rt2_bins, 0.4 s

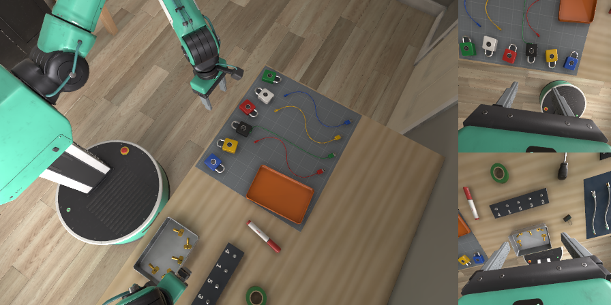R 648 2 226, 0 0 -100, 0 -100 0, 110. L 392 490 185, 15 2 -99, 7 -100 -1, 69. Camera 688 174 927, -19 25 -95, 79 61 0

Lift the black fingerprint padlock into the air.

0 128 128 128 128 128 128 0 180 143 85 129 101 138 120
